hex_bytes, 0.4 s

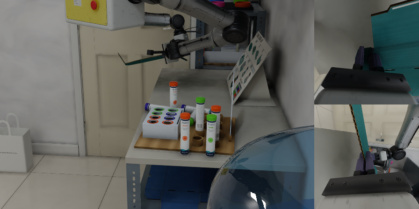R 43 481 2065, -22 31 93, -21 -94 27, 2. L 149 525 2264, 27 93 -25, -33 -15 -93, 17. Base. Camera 1528, 0 34 94, 100 0 0

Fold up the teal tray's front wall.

800800800800800800FF78077F380280980F8CDDC5800800800
